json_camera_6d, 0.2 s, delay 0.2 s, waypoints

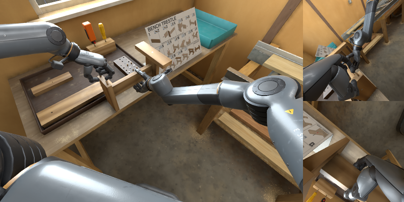R -72 -129 742, -65 -60 47, 2 60 80, 63, tips 17 7 124, 27 87 125, 6 87 124, -16 87 121. L -203 -88 575, 3 64 77, -90 36 -26, 9, tips 17 -28 107, 26 -64 109, 6 -44 75, -13 -40 66. Base. Camera 1465, 0 -60 -80
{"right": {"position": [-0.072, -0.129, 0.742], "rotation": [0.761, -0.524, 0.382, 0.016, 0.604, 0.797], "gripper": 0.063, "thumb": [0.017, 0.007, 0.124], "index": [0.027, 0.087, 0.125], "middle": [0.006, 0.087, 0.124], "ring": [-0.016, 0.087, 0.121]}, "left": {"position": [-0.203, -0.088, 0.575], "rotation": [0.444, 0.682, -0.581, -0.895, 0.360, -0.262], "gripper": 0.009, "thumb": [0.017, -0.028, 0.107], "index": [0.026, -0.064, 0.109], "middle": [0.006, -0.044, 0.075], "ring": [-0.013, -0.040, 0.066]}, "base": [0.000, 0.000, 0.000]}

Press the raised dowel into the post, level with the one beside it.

{"right": {"position": [-0.072, -0.128, 0.744], "rotation": [0.760, -0.524, 0.385, 0.008, 0.599, 0.801], "gripper": 0.048, "thumb": [0.022, 0.057, 0.111], "index": [0.028, 0.061, 0.121], "middle": [0.003, 0.071, 0.121], "ring": [-0.020, 0.081, 0.121]}, "left": {"position": [-0.206, -0.081, 0.584], "rotation": [0.444, 0.680, -0.583, -0.896, 0.358, -0.264], "gripper": 0.009, "thumb": [0.017, -0.028, 0.107], "index": [0.026, -0.064, 0.109], "middle": [0.006, -0.044, 0.074], "ring": [-0.013, -0.041, 0.066]}, "base": [0.000, 0.000, 0.000]}
